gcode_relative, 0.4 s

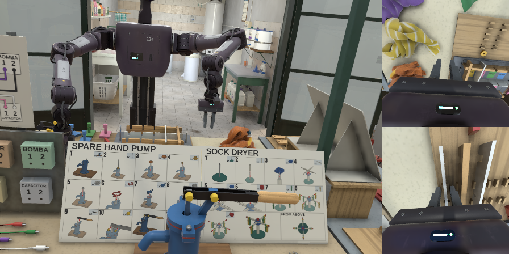R 596 -295 46, -1 0 -100, -100 0 1, 23. L 486 324 193, -1 0 -100, 0 -100 0, 21. Base. Camera 1819 78 664, -93 12 -34, 9 99 8

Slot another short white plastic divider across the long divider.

T1 G91 G1 X0.4 Y0.3 Z-0.1 A0.0 B0.0 C0.0 S0.4
